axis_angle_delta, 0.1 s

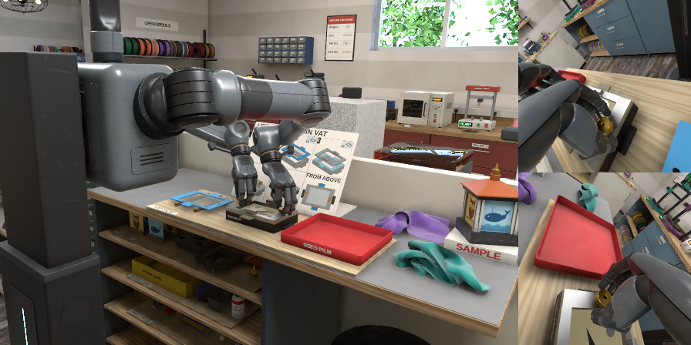R 513 -135 68, -1 1 -100, -44 -90 -1, 33, tips 17 23 123, 26 72 124, 6 71 124, -13 41 59. L 506 23 65, 0 1 -100, 50 87 0, 33, tips 16 -23 123, 26 -73 125, 6 -72 124, -13 -41 59. Base. Camera -473 -838 473, 75 61 -24, 63 -77 2

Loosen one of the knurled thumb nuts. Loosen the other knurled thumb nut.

right position: 0.0 -0.1 0.0; rotation: 0.00 0.02 -1.00 27.0; gripper: 3.8; thumb: 0.0 -0.2 0.0; index: 0.0 0.2 0.0; middle: 0.0 0.3 0.0; ring: 0.0 -0.1 0.6
left position: 0.1 -0.2 0.1; rotation: 0.00 0.00 -1.00 27.0; gripper: 3.7; thumb: 0.0 0.3 0.0; index: 0.0 -0.1 0.0; middle: 0.0 -0.2 0.0; ring: 0.0 0.1 0.6
base: 0.0 0.0 0.0
